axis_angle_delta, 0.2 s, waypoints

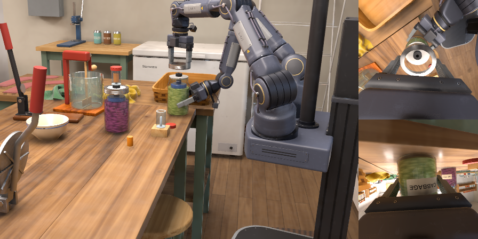R 523 -87 55, 76 50 -42, -55 84 0, 93. L 520 -87 219, 0 0 -100, -93 37 1, 89. Base. Camera -172 1571 530, 37 -88 -29, -92 -39 3

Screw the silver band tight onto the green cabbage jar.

right position: 0.0 -0.1 0.0; rotation: -0.55 0.76 -0.35 0.3; gripper: 8.4
left position: 0.2 -0.3 -0.7; rotation: 0.11 0.11 -0.99 0.5; gripper: 7.9
base: 0.0 0.0 0.0
